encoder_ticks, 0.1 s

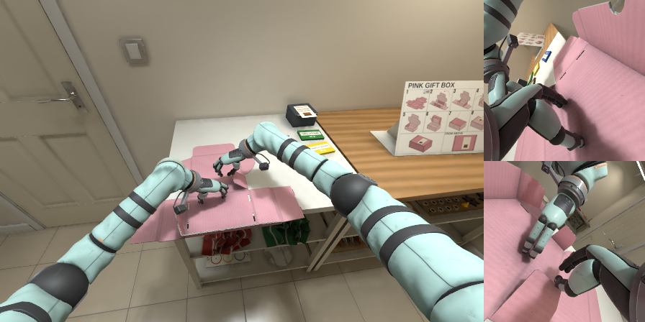R joints 67 24 -47 49 117 -71 -47, 604 -33 906, 10 14 -98, 8 98 15, 16, tips 14 33 100, 17 59 105, 4 65 105. L joints 46 21 -34 84 77 -79 -14, 526 21 875, 17 1 -98, -24 97 -3, 61, tips 11 -1 104, 17 -73 106, 3 -76 105. Torso joints 278. Base. Head -8 38. Camera 122 -12 1412, 73 -11 -68, -14 -99 1
2816,2320,1509,2602,3382,1237,1510,16,14,33,100,17,59,105,4,65,105,2573,2286,1660,3006,2922,1146,1893,61,11,-1,104,17,-73,106,3,-76,105,278,0,0,2048,1956,2476

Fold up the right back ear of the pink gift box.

2829,2321,1509,2573,3399,1200,1513,46,13,7,104,18,65,105,4,65,105,2566,2280,1661,2987,2918,1165,1867,61,13,-2,104,17,-77,106,3,-76,105,277,0,0,2048,1956,2476
